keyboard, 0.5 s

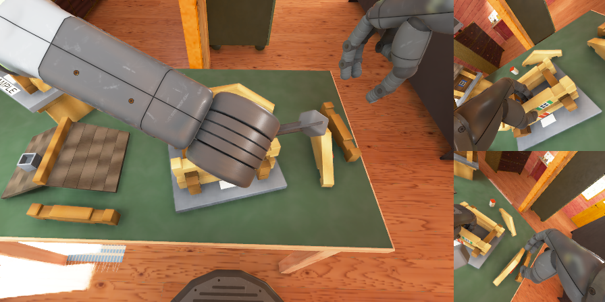R 190 207 254, 0 100 0, -25 0 97, 35, tips 15 22 124, 24 72 125, 6 72 125, -10 40 66, -22 39 60. L -4 366 231, 1 100 0, 23 0 -97, 19, tips 15 -29 124, 24 -63 125, 7 -63 125, -10 -42 56, -22 -42 51. Base. Camera 457, 0 83 55, 100 1 0

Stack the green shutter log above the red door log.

L> f18 s1 x15
